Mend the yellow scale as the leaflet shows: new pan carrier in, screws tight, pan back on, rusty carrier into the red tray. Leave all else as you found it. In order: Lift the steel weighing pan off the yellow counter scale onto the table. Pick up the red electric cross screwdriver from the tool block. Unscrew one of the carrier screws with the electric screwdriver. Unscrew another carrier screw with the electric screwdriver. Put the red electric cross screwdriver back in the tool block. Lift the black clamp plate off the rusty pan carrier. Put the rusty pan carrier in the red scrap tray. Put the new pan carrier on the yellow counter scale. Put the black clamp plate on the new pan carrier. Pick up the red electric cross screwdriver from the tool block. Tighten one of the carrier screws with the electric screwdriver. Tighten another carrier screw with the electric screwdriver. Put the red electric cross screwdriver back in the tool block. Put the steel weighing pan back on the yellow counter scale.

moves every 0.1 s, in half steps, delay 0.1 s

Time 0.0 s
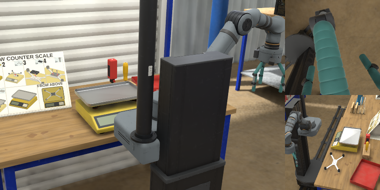C522 R647645641500600500588499548128e597564610

hold
E509499
E533497
E566494
E598491
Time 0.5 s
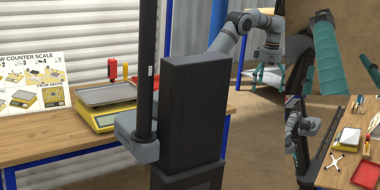C522 R647645640500600500588499548128e597564610

E621489
E631488
E626489
E605490
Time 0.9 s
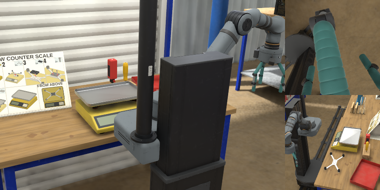C522 R647645640500600500588499548128e597564610

E573493
hold
hold
hold
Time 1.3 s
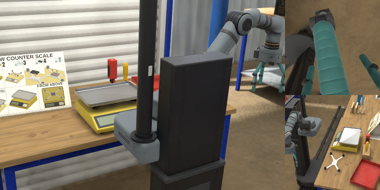C522 R647645640500600500588499548128e597564610

hold
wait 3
B500497500
B500491500
B500486500
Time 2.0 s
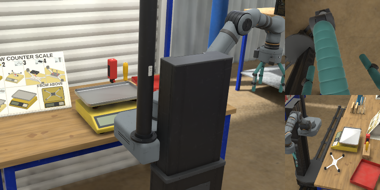C522 R647645641501600500588499548128e597564610

B500489500
hold
hold
hold
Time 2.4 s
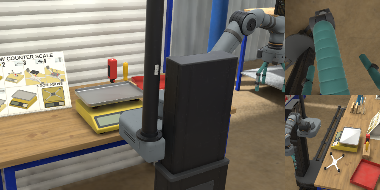C522 R651645643500600500588500548128e601564612

hold
hold
hold
hold
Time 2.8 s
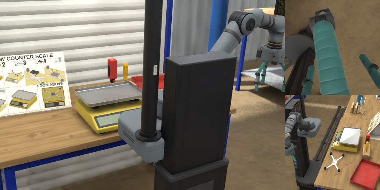C522 R651645643500600500588500548128e600564612

R475500499500498500460
R447502499502496501460
R417500498504494501460
R401500496504492501460
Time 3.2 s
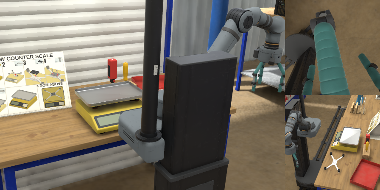C522 R645645643500600501587499549122e596560611

R394500496502490501460
R393500495502490501460
R391502494503490503460
R391502494503490503460
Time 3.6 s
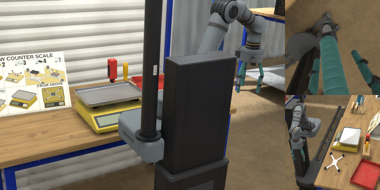C522 R622645642501600504583497555087e578550606

R391502494503490503462
R390500496502492505500
R390500496500492504500
R393502495501490503500
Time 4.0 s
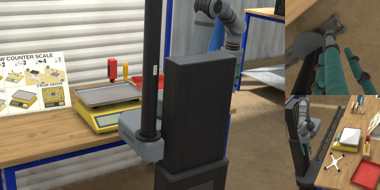C522 R598646641499600508579496561051e561546599

R393502495503490503500
R390502496503490503500
R390502496503490503500
R396502496500490504500e437506474
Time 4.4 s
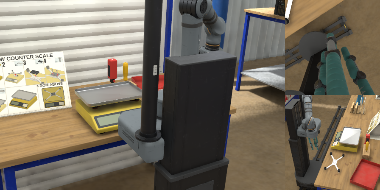C522 R574646640498599510575495566040e545545590

R427500500500494504500e428504504
R457500500501496503500e428500526
R470500499e446498522
R473500498499498502500e464500510
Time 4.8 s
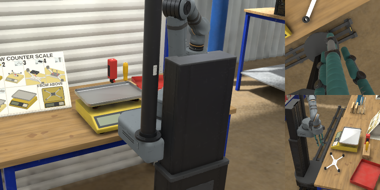C522 R558647640496599512571494570040e529546589

R473500498e470500506
R472500500500498500500e468500505
R472500500500496500500e469500503
R465500497500496500500e465500502
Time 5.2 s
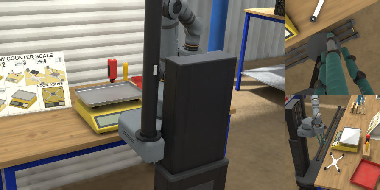C522 R551647639495599512570495571040e521546590

R437502497502494501500e440500494
R405502497504492501500e424500481
R388502495503492499500e426500469
R391502494503490499500e437498463
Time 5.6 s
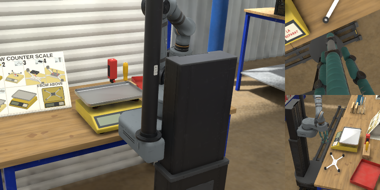C522 R538647639494599514567494574040e509546588

R393502495504490501500e449498461
R392502497503490503500e459496461
R390500496504490501500e467496464
R390500496504490501500e473496466
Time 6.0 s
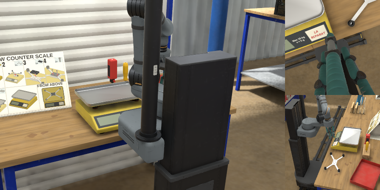C522 R514647638493599516562492578040e497546580

R391502494504490501500e477496472
R394502496506490502500e479498477
R399502495505490504500
R410500495503492503500
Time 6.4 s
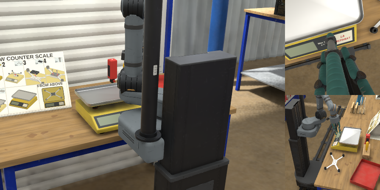C522 R490648637492598518556490582040e491545574

R430500499504494501500
R451500500504494501500
R473500498
hold
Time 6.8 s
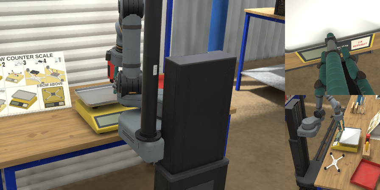C522 R474648637490598519552488585040e489545572

hold
hold
hold
R506512500
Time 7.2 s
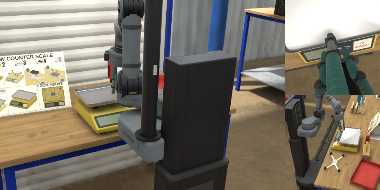C522 R473648636489597520552489585040e489545572

R513524501500502500500
R517534500
R518540498501502503500
R511542498
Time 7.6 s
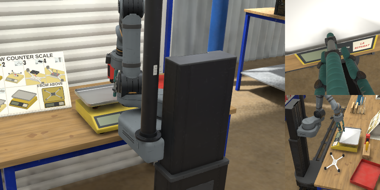C522 R475653637490597520552489584040e489545575

R504536500e492510521
R500528500e491512512
R500518496501500498500
R500508500
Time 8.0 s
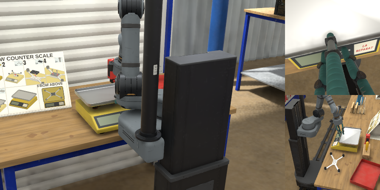C522 R476661636488597520553489584040e488547580

hold
hold
R500500500500500500460
hold
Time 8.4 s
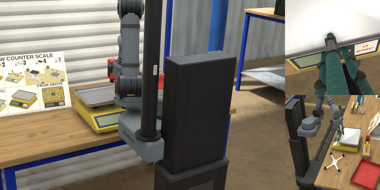C522 R477662636489597520553489584040e488548580

hold
R500500500
hold
hold
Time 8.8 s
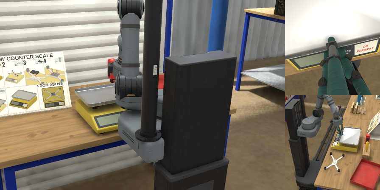C522 R477662636489597520553489584017e488548581

hold
hold
hold
R500502500
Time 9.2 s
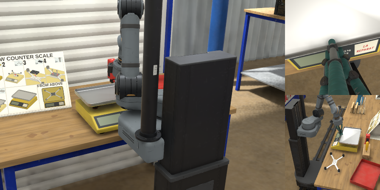C522 R477662636489598519553489584012e488548581

hold
hold
R500504500
hold
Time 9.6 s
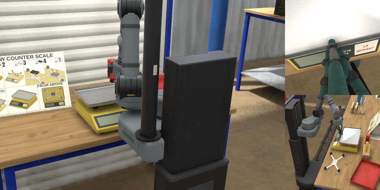C522 R477662636489597520553489584012e488548581

hold
hold
R499500502
R499496502
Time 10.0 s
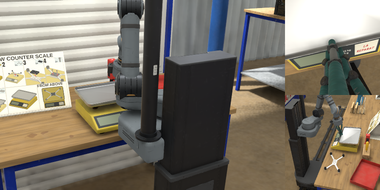C522 R477662636489598519553489584011e488548581

R499492502
R499490502
hold
hold
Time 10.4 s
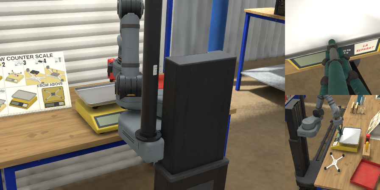C522 R477662636490598518553490584011e488548581

hold
hold
R500494500
R500490500
R498482499
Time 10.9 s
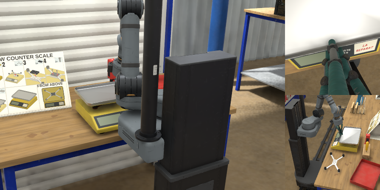C522 R477661636490598519553489584011e488548581

R498472499
R500464500
R496458499504498501500
R481454488
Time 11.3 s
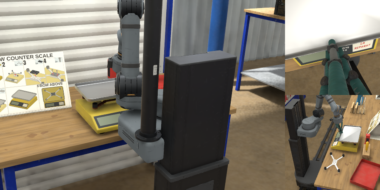C522 R477655636490598519553489584011e488546577

R464456476
R441476458
R423500444
R414510439
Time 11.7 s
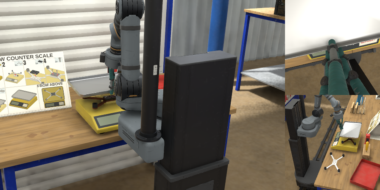C522 R467649629490598519553489584011e488545568

R413512436
R415512437503498503500
R414512439
R414510439
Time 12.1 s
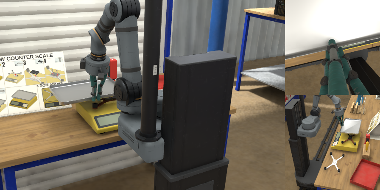C522 R448652615491598520553488584011e484546562

R415510437
R415512437e462516477
R414512439e457520477
R417514438e457520479
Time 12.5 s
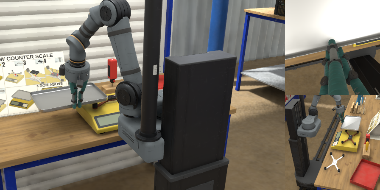C522 R428656602491598519553488584011e475549559

R419520443e454522480
R428540448e446530485
R441560458e443536491
R465576474503498503500e448540497
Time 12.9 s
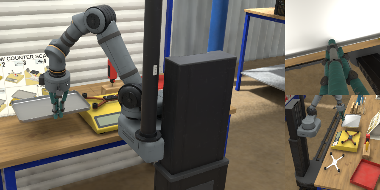C522 R411664589491598519553488584011e463555556

R485582490e455540504
R499566497
R504544501
R503518503
